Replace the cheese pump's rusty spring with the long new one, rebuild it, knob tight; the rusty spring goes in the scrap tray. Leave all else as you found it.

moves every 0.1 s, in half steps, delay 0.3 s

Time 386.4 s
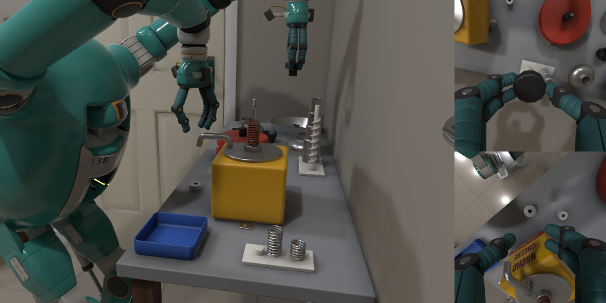C518 R482545458500600500569500572038t500472645i512527647m488527647e463481386 L544516492500600500498500600034t500526645i512475646m488475646e493467546

R568446450498496500500e491490493
R575460443500496500500e499502494
R578468440500496500500e504508497
R578476440e507510503
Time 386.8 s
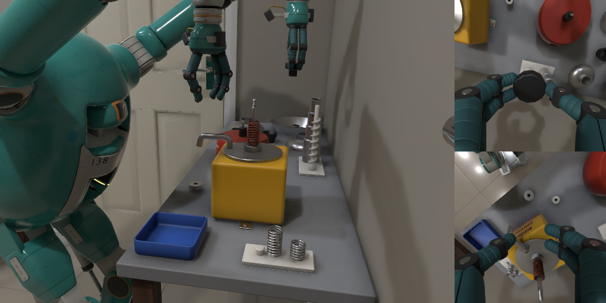C518 R494526449500600500567500574038t500472645i512527647m488527647e458476384 L544516492500600500498500600034t500526645i512475646m488475646e493467546

R569492448498496498500
R556514456
R533542475
R511564492
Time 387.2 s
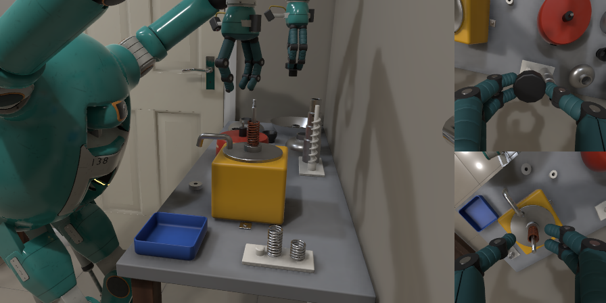C518 R510521437499600501565500576038t500472645i512527647m488527647e460478384 L544516491500600500498500600034t500526645i512475646m488475646e493468546

R502568500
R500560500e504520487
R498548500
R498536500
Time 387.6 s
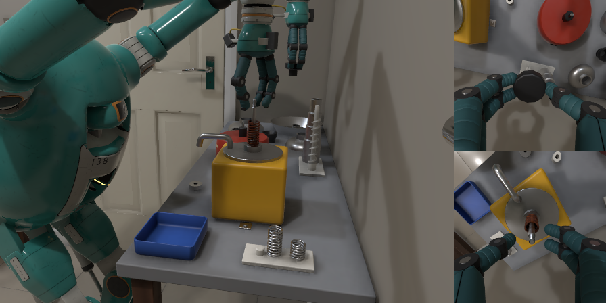C518 R515532433500600500565500576038t500472645i512527647m488527647e462484382 L544516491500600500498500600034t500526645i512475646m488475646e493468546

R500522500
hold
R500500500
hold
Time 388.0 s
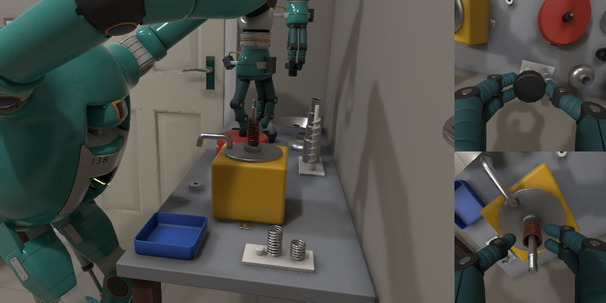C518 R515540433500600500565500576038t500472645i512527647m488527647e463487380 L544516492500600500498500600034t500526645i512475646m488475646e493467546

Rt500504500i500496500m500496500
Rt500505500i500495500m500495500
Rt500505500i500495500m500495500
Rt500505500i500495500m500495500
Rt500505500i500495500m500495500
Rt500505500i500495500m500495500
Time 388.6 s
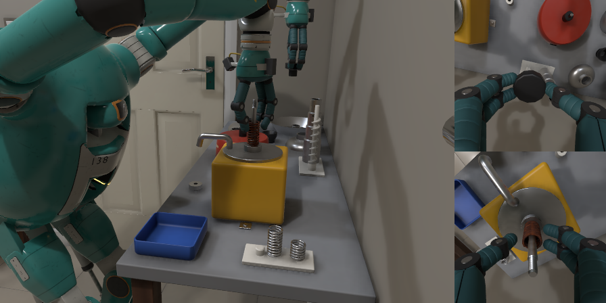C518 R515540433500600500565500576030t500476645i512523647m488523647e463487380 L544516491500600500498500600034t500526645i512475646m488475646e493467546

Rt500505500i500495500m500495500
Rt500499500i500498500m500495500
Rt500504499i500497499m500497499
Rt500509496i500494497m500494497
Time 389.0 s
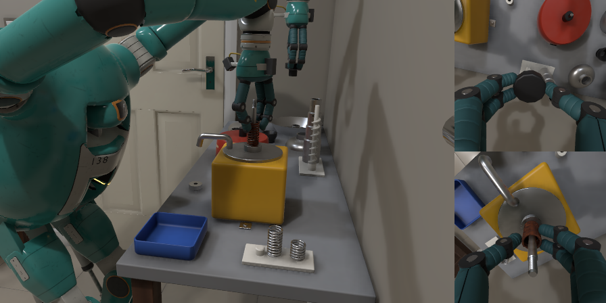C518 R515540433500600500565500576020t500481646i512518647m488518647e463487380 L544516492500600500498500600034t500526645i512475646m488475646e493467546

Rt500512496i500493497m500494497
Rt500510496m500493497
R500498502t500510497i500493498m500492498
R500486502i500492498
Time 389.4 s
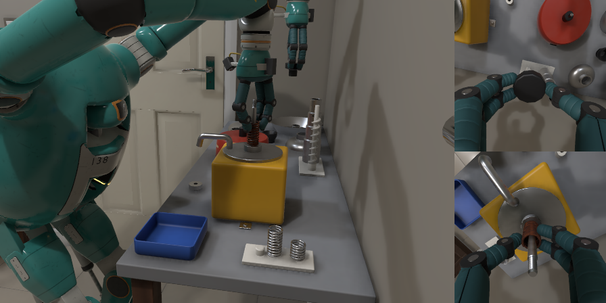C518 R515540433500600500565500576018t500482645i512517646m488517646e463487380 L544516491500600500498500600034t500526645i512475646m488475646e493467546

R500468500t500510496m500492497
R500450500m500491497
R500436500t500511496
R500428500i500491497e490466518
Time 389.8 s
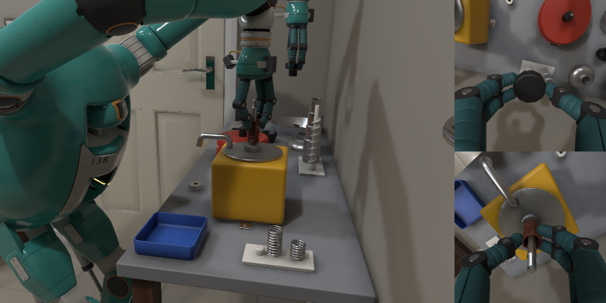C518 R515537434500600500565500576017t500483645i512517646m488517647e463486380 L544516491500600500498500600034t500526645i512475646m488475646e493467546

R500426500e491466520
R500426500e493470521
R495432497e490468518
R472462474
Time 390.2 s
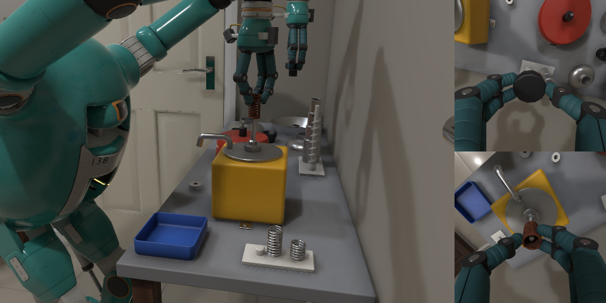C518 R515522433500600500565500576017t500483645i512517647m488517647e461480384 L544516492500600500498500600034t500526645i512475646m488475646e493468546

R448492449
R432518433
R425532430
R423538430e433516412
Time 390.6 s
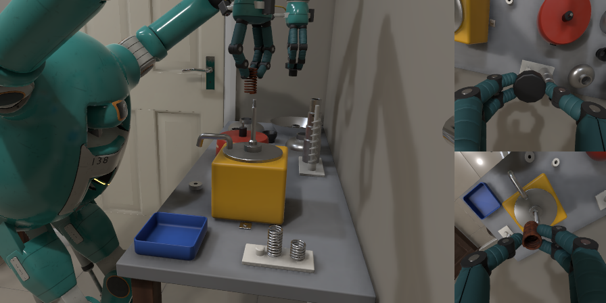C518 R509513428500600500564500576017t500483645i512517647m488517647e456476379 L544516492500600500498500600034t500526645i512475646m488475646e493467546

R423538430e428518419
R423542430500500502500e425522426
R428550433e426526434
R440566444e433532443
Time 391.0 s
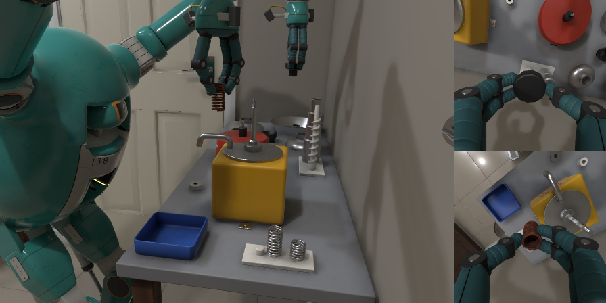C518 R492521413501600500565500576017t500483645i512517647m488517647e442479360 L544516492500600500498500600034t500526645i512475646m488475646e493468546

R451582456e445534455
R470598472e467538468
R486606486e487538478
R495610495e504538487
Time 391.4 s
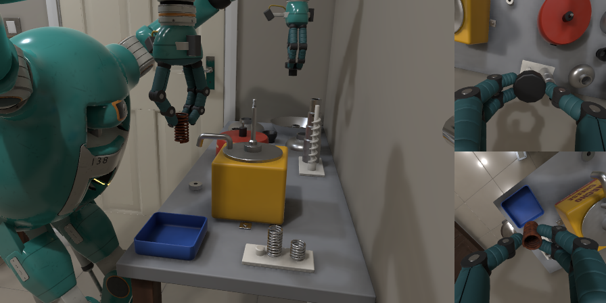C518 R479536400500600500565500576017t500483645i512517647m488517647e427486347 L544516491500600500498500600034t500526645i512475646m488475646e493467546

R498604498e509536491
R498584500e512528496
R498556500
R500528500
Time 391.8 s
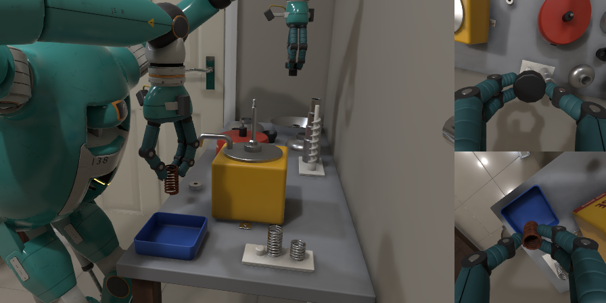C518 R477556398500600500565500576017t500483645i512517647m488517647e426492344 L544516492500600500498500600034t500526645i512475646m488475646e493467546

R500508500500498500500
R500500500
hold
R500502500
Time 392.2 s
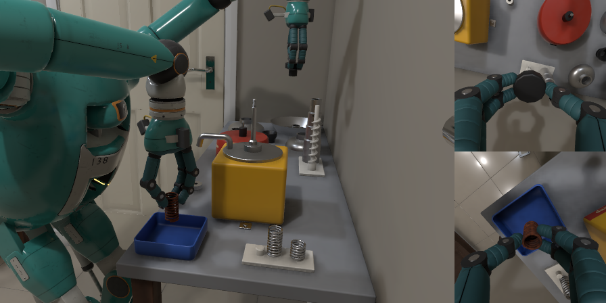C518 R477567398500600500564500576017t500483645i512517647m488517647e428497343 L544516491500600500498500600034t500526645i512475646m488475646e493467546

R500516500
R500530500
R500538500
R500540500
R500532500
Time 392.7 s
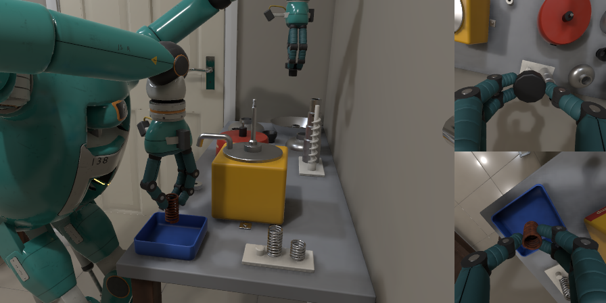C518 R477569398500600500564500577017t500483645i512517647m488517647e428499343 L544516492500600500498500600034t500526645i512475646m488475646e493467546

R500522500
R500510500
hold
hold
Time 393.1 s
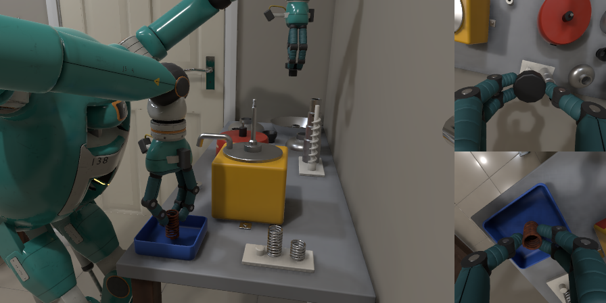C518 R477577398500600500564500577017t500483645i512517647m488517647e430502343 L544516491500600500498500600034t500526645i512475646m488475646e493467546

R500502500t500508497i500494498m500493498
R500500500t500503499i500498499m500498499
R500498500t500499500i500501500m500501500
R500492500t500498500i500502500m500502500
R500478500t500497500i500503500m500503500
R502460500t500496500i500504500m500504500
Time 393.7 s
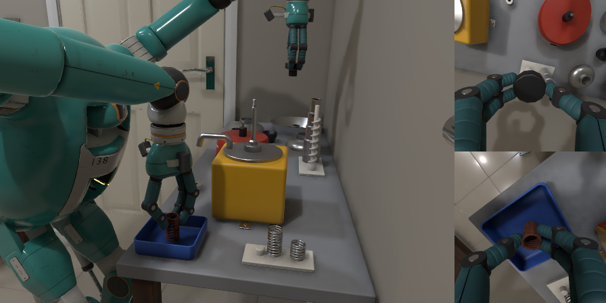C518 R477577398500600500564500577018t500482645i512517646m488517647e430502343 L544516492500600500498500600034t500526645i512475646m488475646e493467546

R514442496500496500500t500489500i500511500m500511500
R529438492500490500500
R557460486500480500500e525486517
R578488481500470500500e539496521
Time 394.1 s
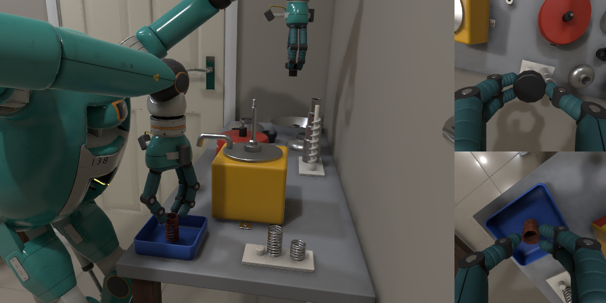C518 R477572398500600500564500577024t500479645i512520646m488520647e429500343 L544516491500600500498500600034t500526645i512475646m488475646e493467546

R590500477500466500500
R590502477500466500500
R588502478500466500500
R590500477500466500500
